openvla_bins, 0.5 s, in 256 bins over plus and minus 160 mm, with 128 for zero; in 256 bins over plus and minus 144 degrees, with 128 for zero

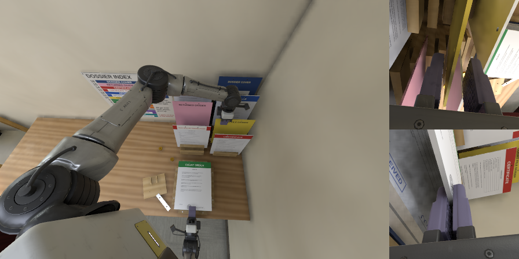R -13 455 746, 5 -88 48, 0 -48 -88, 4. L 160 -50 714, -1 55 84, -5 84 -55, 25. Base. Head 42 62. Camera 949, 0 -47 -88

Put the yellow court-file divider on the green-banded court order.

128 133 138 128 128 128 0 128 129 128 128 128 128 0 128 128 128 128 128
